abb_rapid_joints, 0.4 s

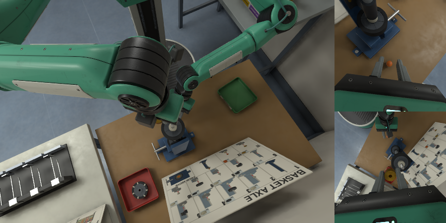R joints 101 30 -85 88 -82 101 -82, 630 -132 395, 0 -1 -100, 63 77 -1, 28. L joints 62 21 -92 100 -139 56 39, 555 -74 51, 35 -42 -84, -76 -65 0, 33. Torso joints 626. Base. Camera 757 -125 812, -30 4 -95, 34 94 -7
T_ROB_R: MoveAbsJ [100.6,29.8,-84.8,87.6,-81.6,101.0,-81.7], vmax, fine, tool0;
T_ROB_R: g_MoveTo 28.3;
T_ROB_L: MoveAbsJ [61.7,20.7,-92.4,99.7,-139.0,55.5,39.4], vmax, fine, tool0;
T_ROB_L: g_MoveTo 33.5;
Set_torso [626.2];
Set_base [0.0,0.0,0.0];

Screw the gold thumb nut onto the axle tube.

T_ROB_R: MoveAbsJ [100.4,27.8,-85.0,85.3,-82.0,100.8,-82.1], vmax, fine, tool0;
T_ROB_R: g_MoveTo 18.8;
T_ROB_L: MoveAbsJ [60.6,20.3,-92.6,98.3,-139.8,54.5,39.1], vmax, fine, tool0;
